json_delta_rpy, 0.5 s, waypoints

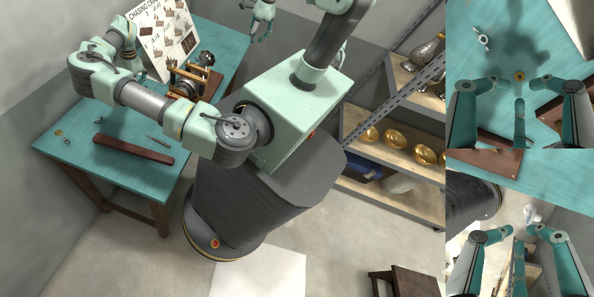R 382 -342 1030, 0 0 -100, 21 -98 0, 27, tips 0 -22 147, 18 11 147, -18 10 147. L 584 146 849, -1 0 -100, 16 -99 0, 33, tips 0 25 133, 21 -12 133, -21 -12 133. Base. Camera -83 478 1522, 27 -50 -83, -71 -68 18

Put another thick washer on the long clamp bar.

{"right": {"position": {"x": 0.2, "y": -0.1, "z": -0.1}, "index": {"index_x": -0.2, "index_y": 0.0, "index_z": 0.0}, "middle": {"middle_x": 0.1, "middle_y": 0.0, "middle_z": 0.0}}, "left": {"position": {"x": 0.6, "y": 0.4, "z": -49.5}, "rotation": {"roll": 0.2, "pitch": -0.8, "yaw": 0.0}, "thumb": {"thumb_x": 0.0, "thumb_y": -0.1, "thumb_z": 0.0}, "index": {"index_x": 0.2, "index_y": -0.2, "index_z": 0.1}, "middle": {"middle_x": -0.2, "middle_y": -0.2, "middle_z": 0.1}}, "base": {"forward": 0.0, "left": 0.1, "turn_left": 0.0}}
